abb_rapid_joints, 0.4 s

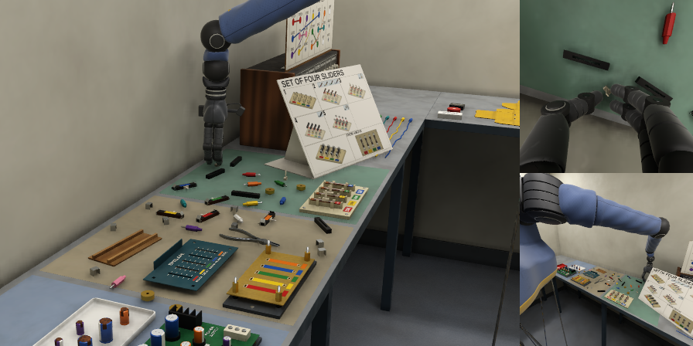R joints 75 66 -109 57 -58 11 10, 681 -875 881, 1 -2 -100, 26 97 -1, 12, tips 0 -18 177, 15 16 178, -15 17 178. Torso joints 926. Base. Camera 902 998 1465, -18 -93 -32, -98 18 2
MoveAbsJ [74.9,65.9,-108.6,56.6,-58.2,10.5,10.3], vmax, fine, tool0;
g_MoveTo 11.8;
Set_thumb [0.0,-17.7,176.7];
Set_index [15.2,16.3,178.0];
Set_middle [-15.2,17.0,177.8];
Set_torso [925.9];
Set_base [0.0,0.0,0.0];

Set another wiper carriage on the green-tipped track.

g_MoveTo 0.0;
Set_thumb [0.0,-8.9,176.7];
Set_index [15.2,7.7,178.0];
Set_middle [-15.2,10.1,177.8];
